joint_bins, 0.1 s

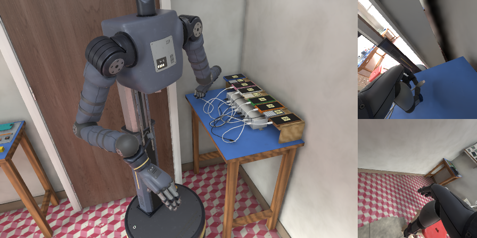R joints -28 13 17 131 28 -71 -14, 341 -300 169, 0 0 -100, 99 17 0, 96, tips 15 -12 123, 21 106 124, 4 106 125, -13 107 122, -28 104 102. L joints -1 24 112 56 -35 -108 140, -101 563 26, -7 -3 -100, 35 94 -5, 0, tips 18 -37 105, 18 -58 108, 7 -45 63, -10 -42 56, -22 -42 51. Torso joints 887. Base. Camera 752 -673 830, -55 64 -54, 78 62 -5

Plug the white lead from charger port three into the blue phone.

128 128 128 128 128 128 128 255 128 128 128 128 128 128 128 128 128 128 128 128 128 128 128 127 125 121 135 127 130 117 0 128 128 128 128 128 128 128 128 128 128 128 128 128 128 128 128 128 128 128
